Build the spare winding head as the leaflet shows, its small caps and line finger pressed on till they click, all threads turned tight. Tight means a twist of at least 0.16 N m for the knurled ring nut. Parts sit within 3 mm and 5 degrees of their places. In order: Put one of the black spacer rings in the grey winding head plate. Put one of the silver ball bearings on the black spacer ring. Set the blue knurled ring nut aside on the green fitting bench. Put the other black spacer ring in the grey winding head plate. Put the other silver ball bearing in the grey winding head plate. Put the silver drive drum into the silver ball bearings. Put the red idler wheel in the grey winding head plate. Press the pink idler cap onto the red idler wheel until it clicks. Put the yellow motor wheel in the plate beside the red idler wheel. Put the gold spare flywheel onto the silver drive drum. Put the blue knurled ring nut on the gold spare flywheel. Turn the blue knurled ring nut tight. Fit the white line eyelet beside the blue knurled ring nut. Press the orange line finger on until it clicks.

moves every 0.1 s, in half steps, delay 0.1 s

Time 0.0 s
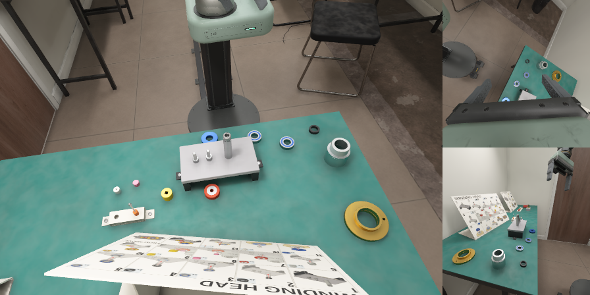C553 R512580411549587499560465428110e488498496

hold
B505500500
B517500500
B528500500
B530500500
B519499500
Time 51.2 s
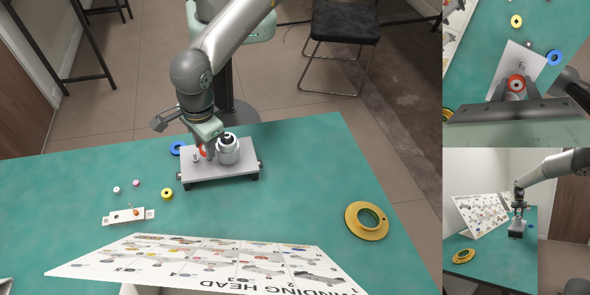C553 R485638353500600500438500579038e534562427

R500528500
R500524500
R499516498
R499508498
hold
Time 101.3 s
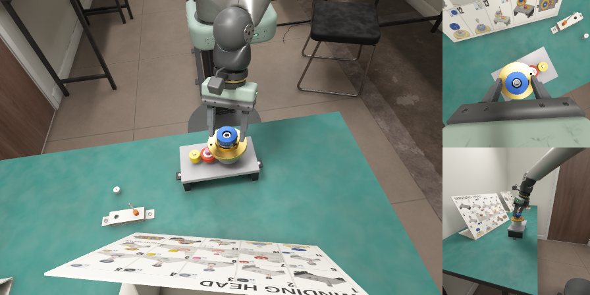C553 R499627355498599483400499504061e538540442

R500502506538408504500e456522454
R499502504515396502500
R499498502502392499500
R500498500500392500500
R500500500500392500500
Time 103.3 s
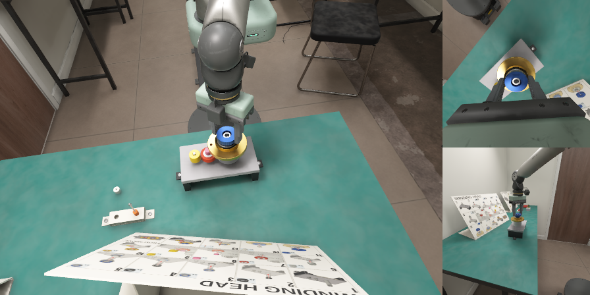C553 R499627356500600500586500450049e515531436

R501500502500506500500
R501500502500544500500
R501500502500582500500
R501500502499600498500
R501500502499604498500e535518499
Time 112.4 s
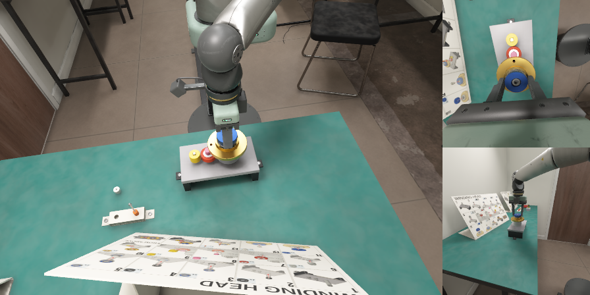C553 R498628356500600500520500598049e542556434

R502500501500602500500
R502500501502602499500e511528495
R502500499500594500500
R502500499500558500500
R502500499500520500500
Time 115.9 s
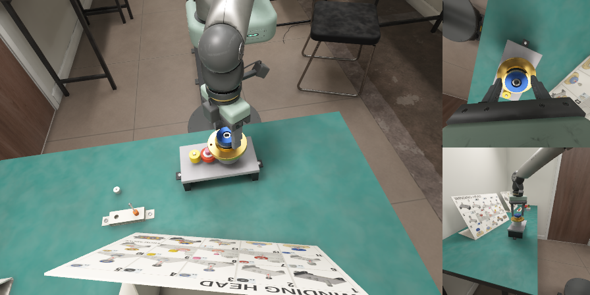C553 R499628356500600500573500431061e518532436

R500500500500440500500
hold
R502500499500498500500
R500500500
R500500500500502500482
hold
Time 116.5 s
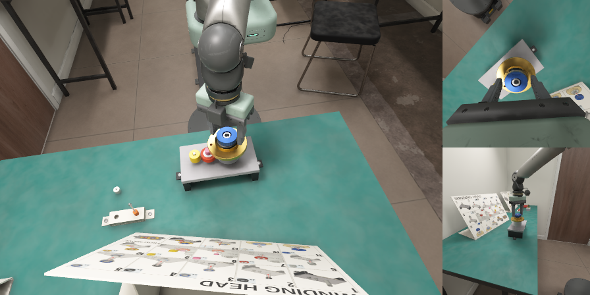C553 R499628356500600500588500453059e516531436

hold
R500500500
R500500500500506500500
R500500500500544500500
R500500500500582500500
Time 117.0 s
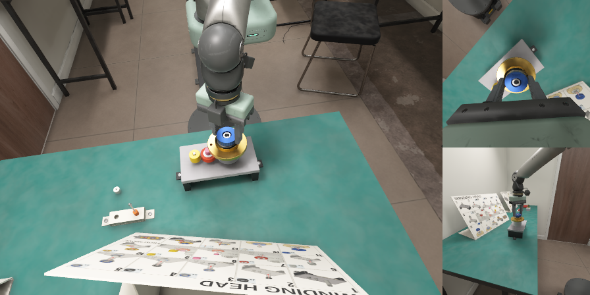C553 R499628356500600500580500440049e517532436

R500500500500598500500
R500500500500602500500
R500500500500604500500
R498500501500602500500
R498500501500602500500e531522498
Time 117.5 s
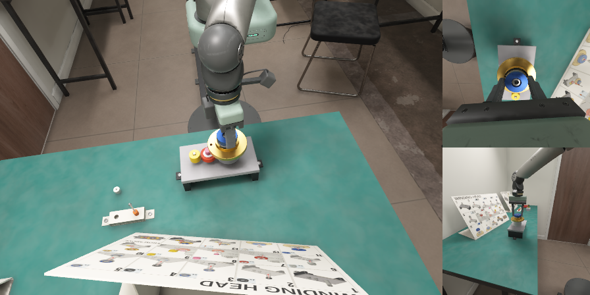C553 R499628356500600500496500400049e524536436

R498500501500602500500
R498500501501602502500
R498500501501602502500
R498500501500602500500
R499500502500602500500
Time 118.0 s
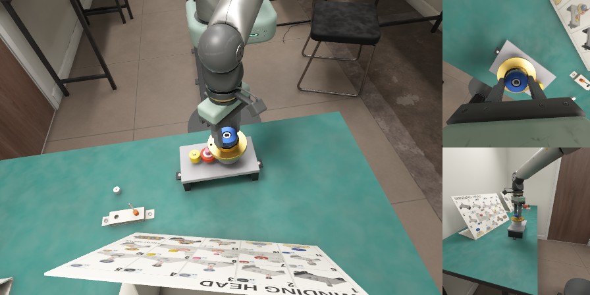C553 R499628356500600500420500440049e532542435

R499500502502602499500
R499500502502602499500
R499500502502602499500
R499500502502602499500e522530496
R499500502502602499500
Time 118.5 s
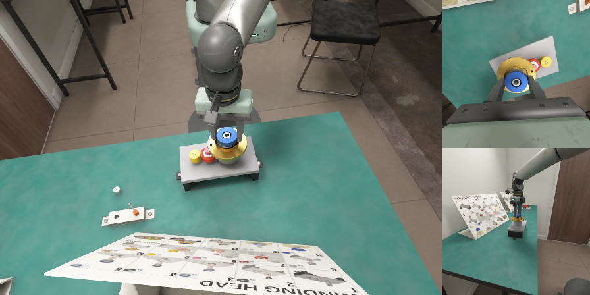C553 R499628356500600500406500533049e537549435

R499500502500604500500
R501500502501604502500
R501500502502602499500
R501502502502602499500
R501502502502602501500
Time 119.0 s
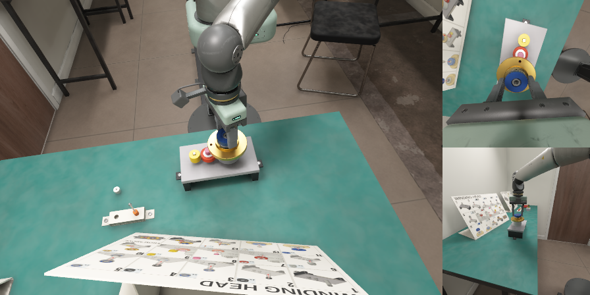C553 R498628356501600500485500599049e541555434

R501502502502602501500
R501502502502602499500
R501502502502602499500e512528497
R501502502502594499500
R501500502502560499500
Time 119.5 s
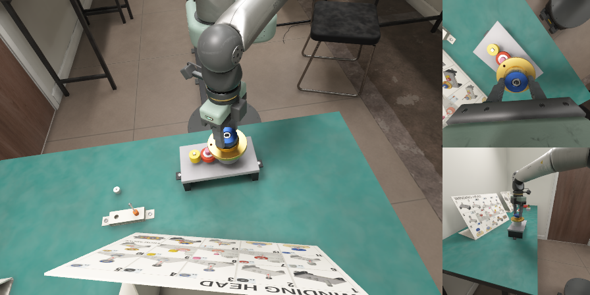C553 R499628356500600500572500569049e545561434

hold
hold
hold
R500500500502494499512
R500500500502484499500
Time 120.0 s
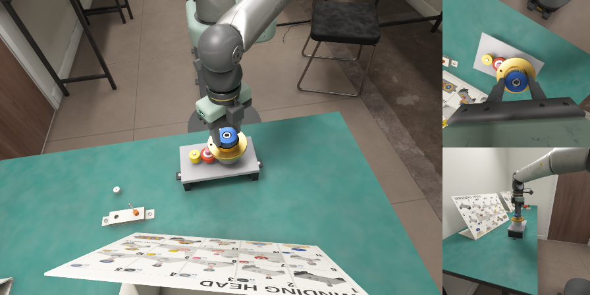C553 R499628356500600500578500563049e545561433

R500500500500450500500
R500500500500416500500
R500500500500402500500
R500500500500398500500e492484500
R500500500500398500500
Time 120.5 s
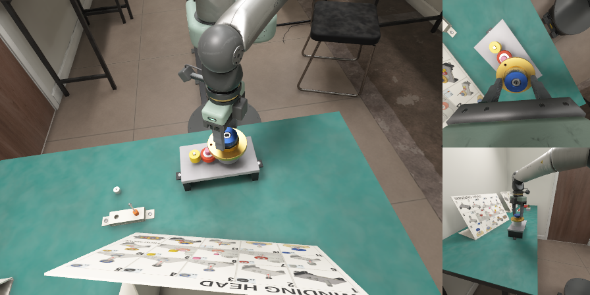C553 R499628356500600500514500599061e543557434

R500500500500400500500
R500500500500400500500
R500500500500398500500
R500500500500398500500
R500498500500400500500
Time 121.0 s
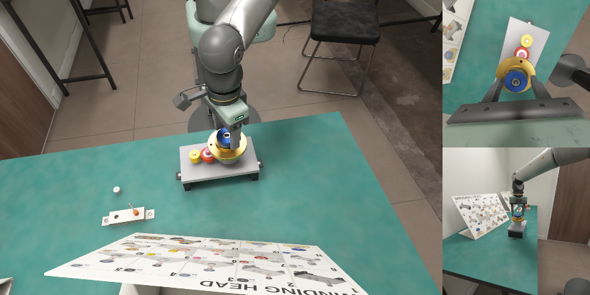C553 R499629356500600500426500567061e539551435

R500498500500400500500
R499500498499400498500e486482502
R500500500499400498500
R500500500500398500500
R500498500500398500500
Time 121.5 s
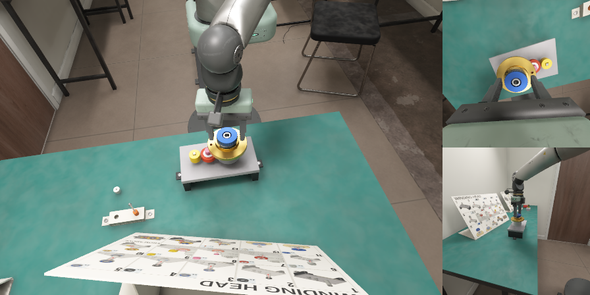C553 R499628356500600500401500487061e534545435

R500500500500400500500
R502500499500400500500
R500500500500400500500
R500500500499398498500
R500500500499398498500
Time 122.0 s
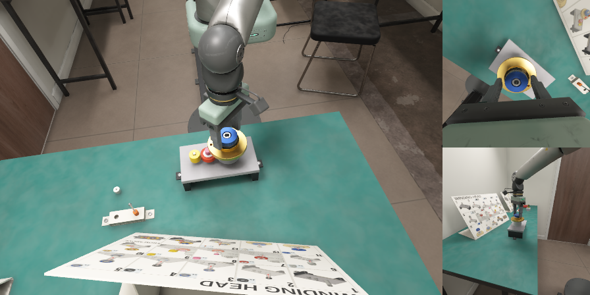C553 R499628356500600500455500411061e527538436

R500500500500400500500
R501500502500400500500
R500500500500400500500
R500498500500398500500
R500500500500400500500
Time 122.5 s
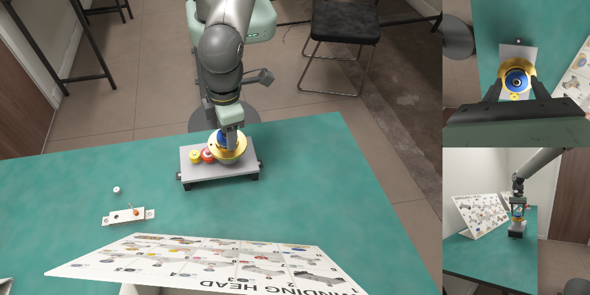C553 R499628356500600500549500413061e519533436

R500500500500408500500
R500500500500442500500e490496501
R500498500500480500500
hold
R500500500
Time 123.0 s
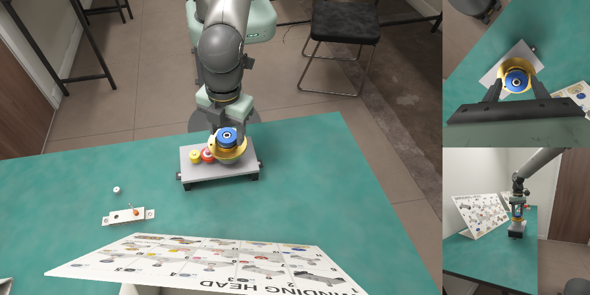C553 R499628356500600500587500451061e516532436

R500500500500500500482
hold
R500500500
hold
R500500500500508500500
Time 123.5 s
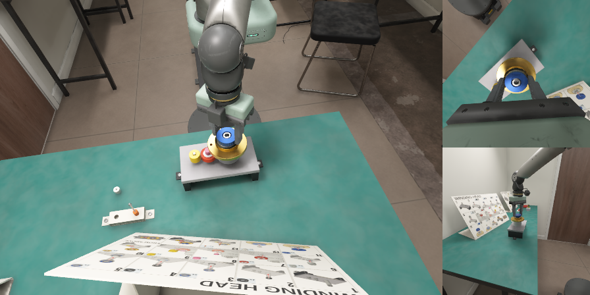C553 R499628356500600500587500451049e516532436

R500500500500544500500
R500500500500584500500
R500500500500600500500
R500500500500602500500
R498500501500602500500
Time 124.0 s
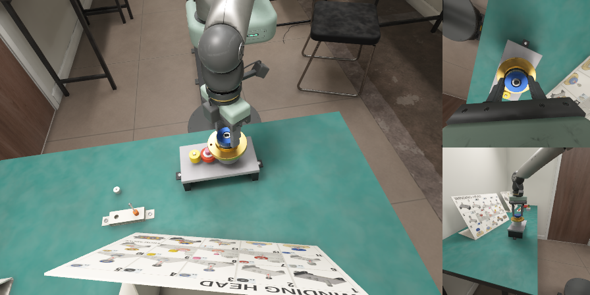C553 R499628356500600500542500409049e522535436

R498500501500602500500
R498502501500602500500
R498502501500602500500
R498502501501602502500
R498502501501602502500
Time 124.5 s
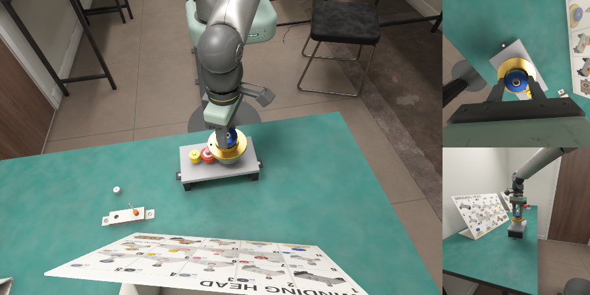C553 R499628356501600500448500415049e529540436

R499502502500604500500e528526496
R499502502500604500500
R499502502502602501500
R499502502502602499500
R499502502502602499500
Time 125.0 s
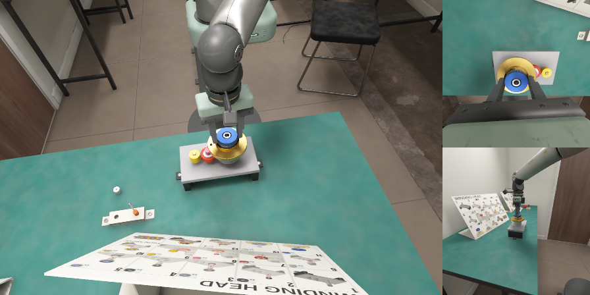C553 R499628356500600500400500497049e536546435

R499502502502602499500
R499502502500602500500
R499502502500602500500
R501502502502602499500e518530497
R501502502502602499500
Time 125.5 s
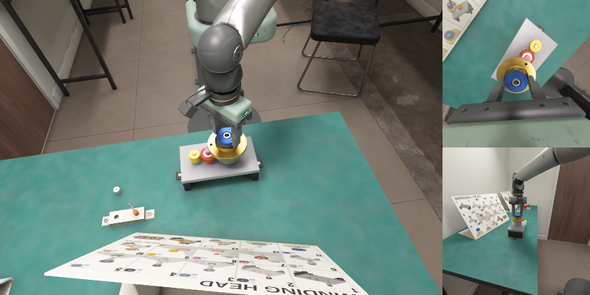C553 R498628356500600500450500587049e540553434

R501502502500602500500
R501502502500604500500
R501502502502602499500
R501502502502602499500
R501502502502602499500
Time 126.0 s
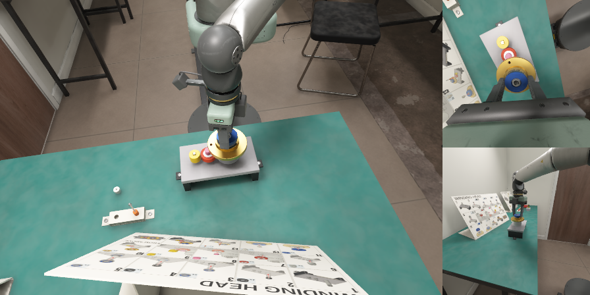C553 R498629356500600499535500594049e544559434

R501502502502594499500e509526495
R501502502502560499500
hold
hold
hold
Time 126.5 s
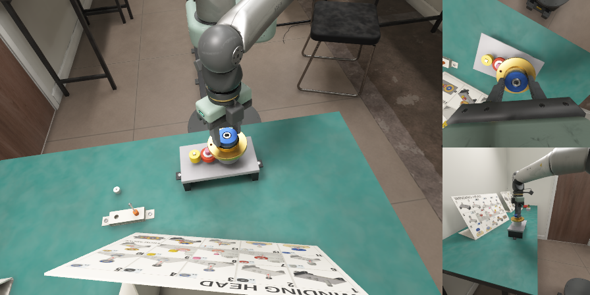C553 R499629356500600500580500561049e545562433

R500502500502494499512
R500502500502484499500
R500502500500450500500
R500498500500416500500
R501498502500402500500
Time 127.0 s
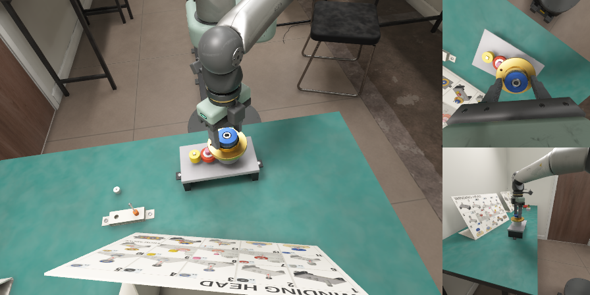C553 R499629356500600500552500585061e544560434

R500500500500400500500
R500500500500398500500
R499498498500398500500e490482501
R500500500500400500500
R500500500500400500500
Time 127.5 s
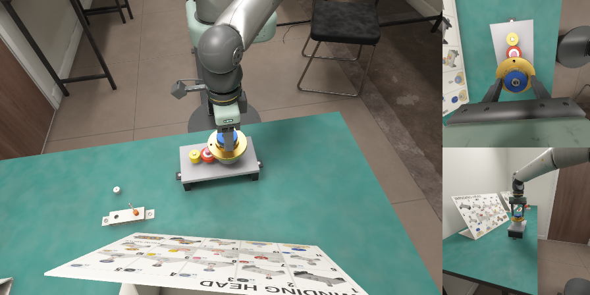C553 R499629356500600500459500591061e541554434

R498500501500398500500
R500500500500398500500
R502500499500400500500
R499498498499400498500e487482504
R500500500500400500500
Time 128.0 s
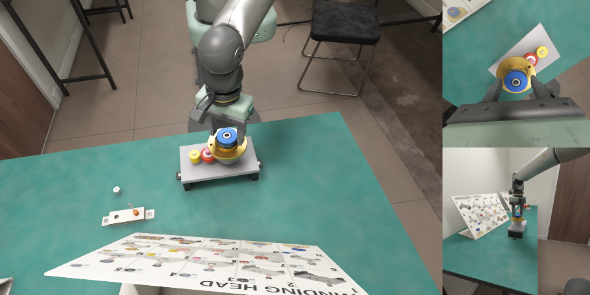C553 R499629356500600500404500527061e537548435

R500500500500398500500
R500500500500398500500
R500498500500400500500
R502500501500400500500
R498500501499400498500
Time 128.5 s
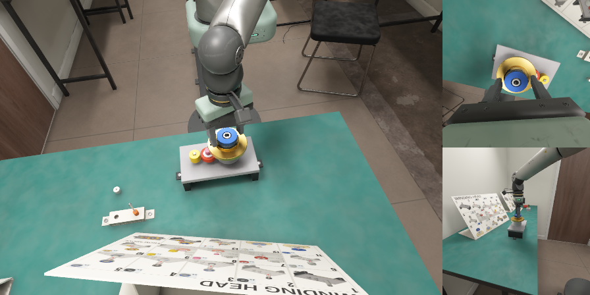C553 R499629356500600500423500436061e531541435

R498500501499400498500
R500500500500398500500
R502500499500398500500
R500498500500400500500
R500498500500400500500
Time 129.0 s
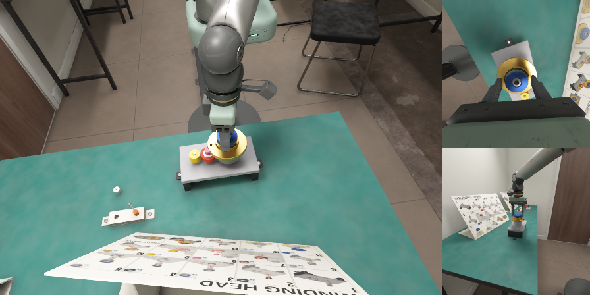C553 R499629356500600500520500402061e523535436

R500500500500400500500
R500500500500400500500
R500500500500406500500
R500500500500442500500e490494501
hold
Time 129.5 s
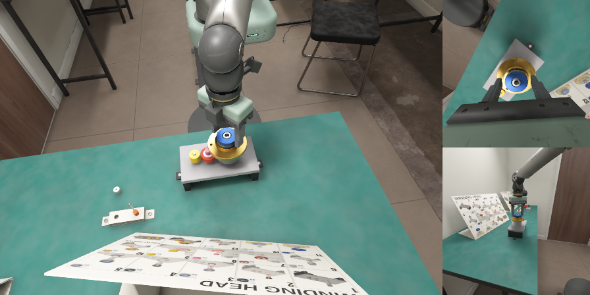C553 R498629356500600500586500448061e517532436

R502500501500498500500
hold
R500500500500500500482
hold
hold
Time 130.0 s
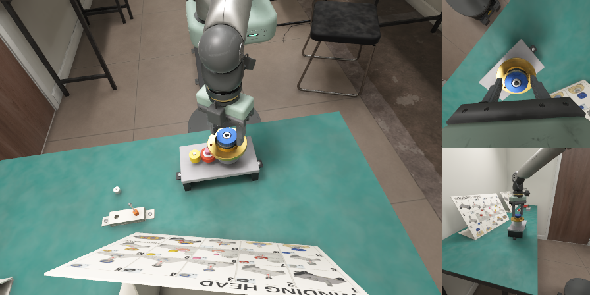C553 R499629356500600500586500449049e517532436

hold
R500500500500508500500
R500500500500546500500
R500500500500586500500
R498500501500604500500
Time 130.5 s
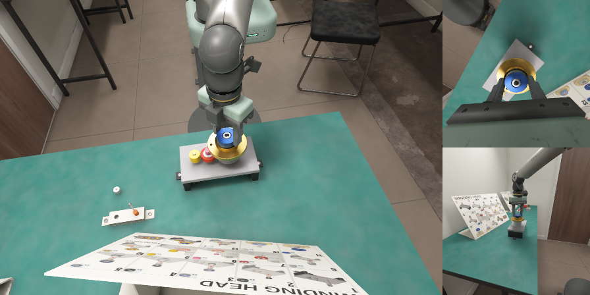C553 R499629356500600500556500417049e520533436

R498500501500606500500
R498500501500608500500
R498500501500608500500
R498500501500608500500
R496500501500606500500
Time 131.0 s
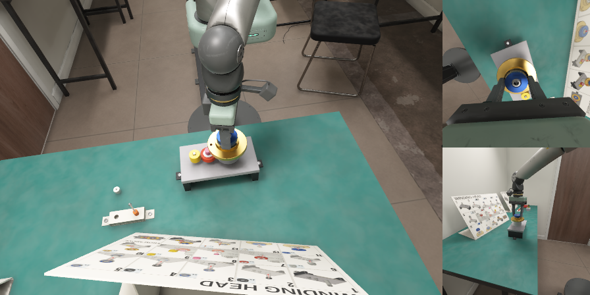C553 R499629356501600500458500409049e527538436

R497500503501606502500
R497500503502608501500e531530498
R497500503502608499500
R497500503502606499500
R497500505502606499500
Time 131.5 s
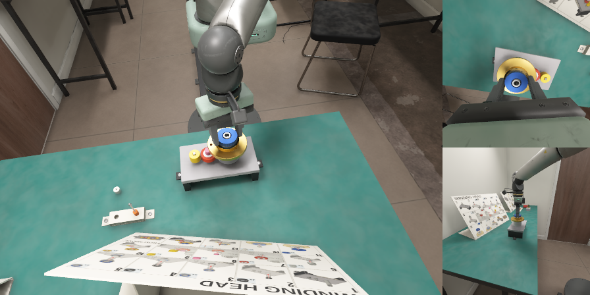C553 R499629355500600499401500489049e534545435

R499500504502608501500
R499500504502608499500
R499500504502606499500
R499500504502606499500
R501500504502608499500e520530497
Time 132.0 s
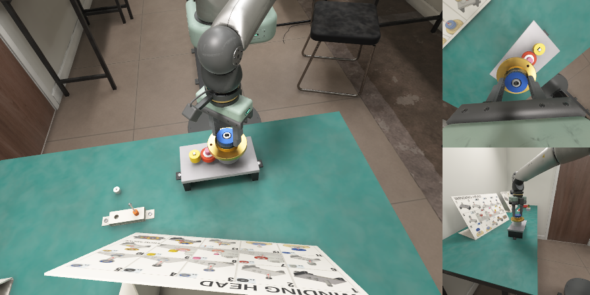C553 R498629356500600499431501573049e539551434

R501500504502608499500
R501500504502606499500
R501500504502606499500
R501500502500604500500
R499502502500586500500
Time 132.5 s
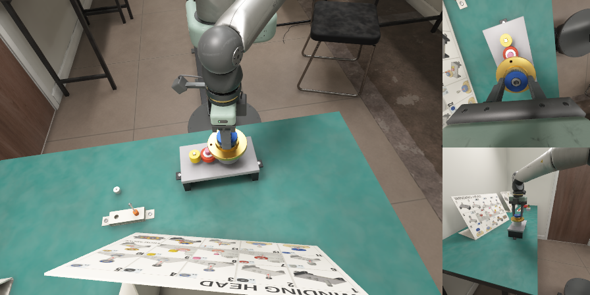C553 R499629356500600499524501597050e543558434

R499502502502568499500
R499502502502558499500
R501500502500554500500e508518498
R501500502500554500500
R501500502502550499504
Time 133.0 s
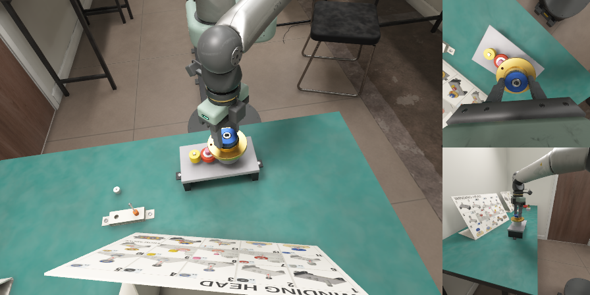C553 R499629356500600499572500570050e545562433

R501502502502530499500
R501502502500512500500
hold
hold
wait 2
R501500502502502499515
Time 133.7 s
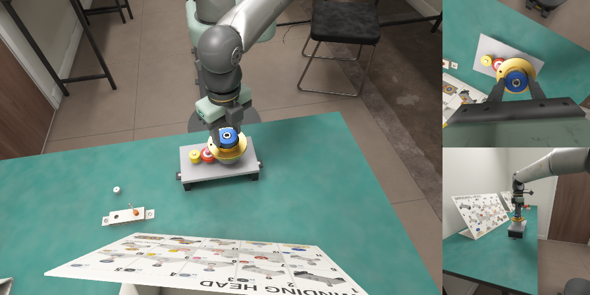C553 R499629356500600499580500560049e545562433

hold
hold
hold
R498492499
R498474499
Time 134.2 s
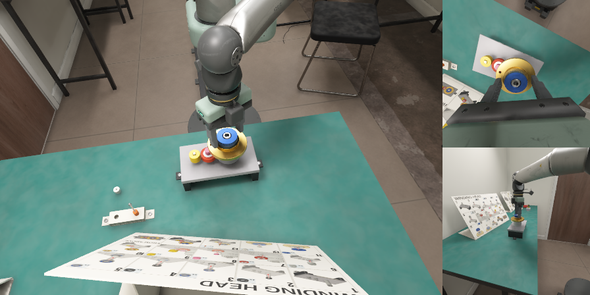C553 R498627356500600500581499559064e545562433

R476464496504484505500
R442468493510456512500
R413488487515436517500
R403510486516426520500
R406526484513422523500
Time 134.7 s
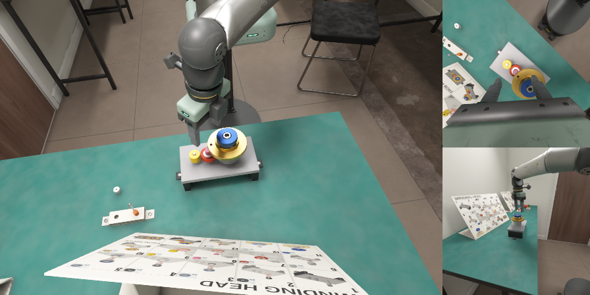C553 R481623354487599507548500588064e536562427

R415532484507422525500
R422530486503426526500
R426528487501430525500
R432526488498432523500
R438524486494436522500e512500507
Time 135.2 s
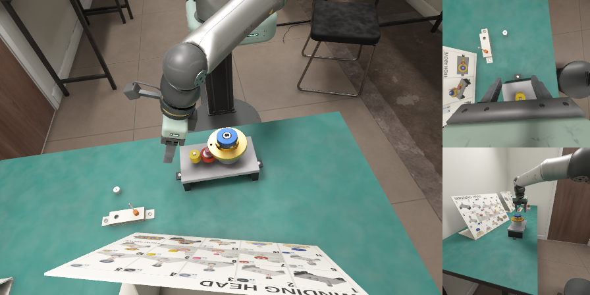C553 R460631350464593493480499598064e535565426

R442524487491440521500
R442524487489440520500
R442522487488442516500
R447522490487448514500
R452522491487454512500e415416501
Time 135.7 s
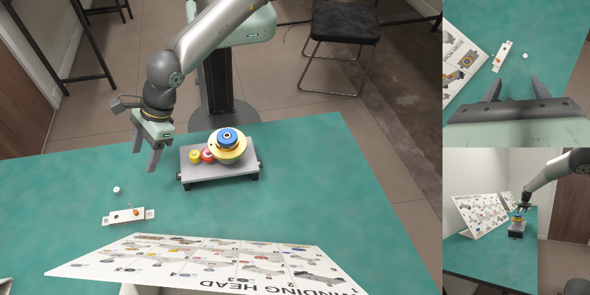C553 R444638346461584463431500572064e528556426

R458518491486460510500e397416502
R463512494488464508500e401436503
R467514495491466507500e430476495
R460520492491464505500e457520479
R449530487485454506500e459552464
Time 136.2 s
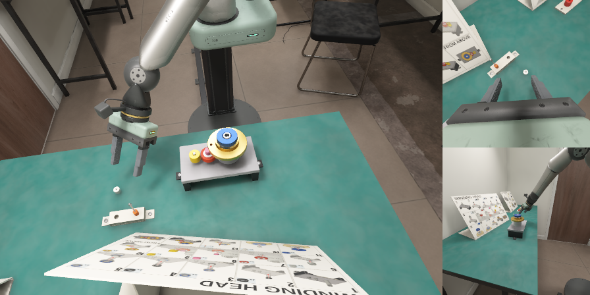C553 R432644343475576441408501540064e507546424

R446528486483454507500e451558464
R461524488488468503500
R481518493494482502500
R493508498
R498502501
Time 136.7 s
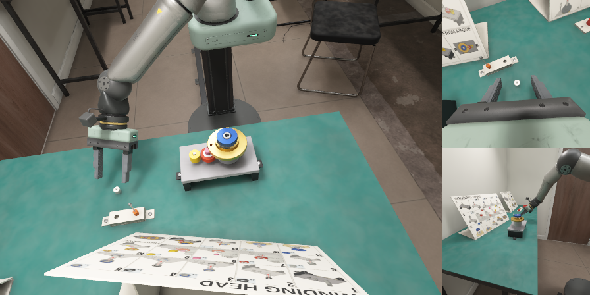C553 R425649341486571431402500519064e498556418

hold
hold
R501514496500500500466
R499526490
R499534488
R499534488
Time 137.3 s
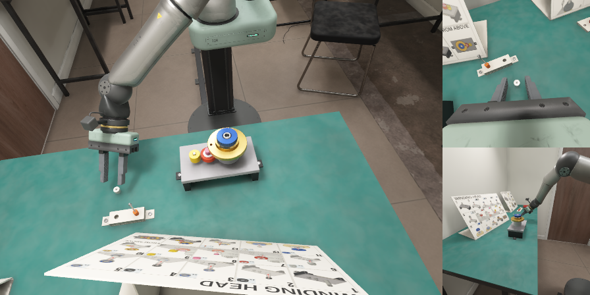C553 R424653340486571431402500520030e497560416

R500526492
R500516494
R499508498
hold
hold
